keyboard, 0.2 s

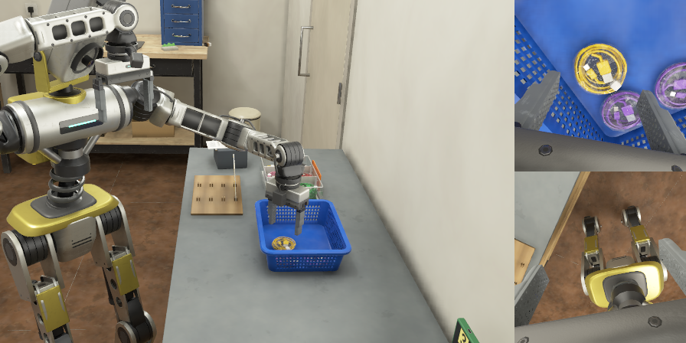R -284 385 1168, 0 100 0, -69 0 -72, 110. L 102 731 1278, 0 100 0, 77 0 -63, 77. Base. Camera 805, 1 41 91, 100 -4 0

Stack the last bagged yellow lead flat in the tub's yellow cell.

L> f32
